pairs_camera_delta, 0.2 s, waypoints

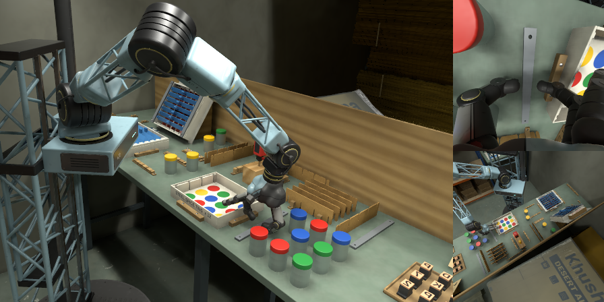R 100 230 1201, -20 85 49, -69 -48 55, 31, tips 0 -28 158, 30 123 159, 0 26 160, -30 122 160. Base. Camera 672, 6 -93 -37

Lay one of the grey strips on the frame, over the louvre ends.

position x=+0 y=+9 z=+5 rotation rx=-0.1 ry=+0.4 rz=+0.0 grip=+1 thumb thumb_x=+0 thumb_y=+0 thumb_z=+0 index index_x=+0 index_y=+2 index_z=-2 middle middle_x=+0 middle_y=+0 middle_z=+0 ring ring_x=+0 ring_y=+4 ring_z=-4 | base forward=+0 left=+0 turn_left=+0.0
